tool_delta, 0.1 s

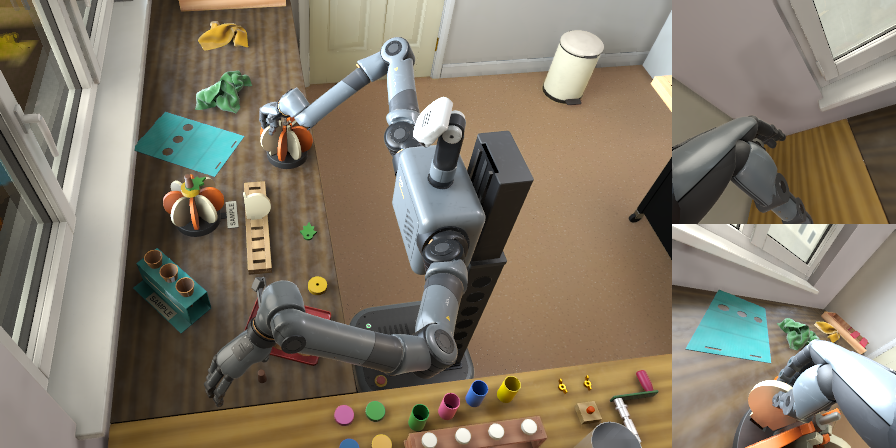R -193 1392 1514, -8 100 -1, -61 -5 79, 4, tips 17 37 123, 25 58 124, 6 56 124, -14 42 57. L -167 1116 495, 0 100 0, 83 0 56, 96, tips 17 13 122, 29 -106 123, 6 -107 125, -18 -107 121. Base. Camera 1541, 2 78 62, 100 -3 0

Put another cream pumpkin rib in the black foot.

R499499503500500500496t504534483i499483493m500482490r500499500 L500500500 B500500500
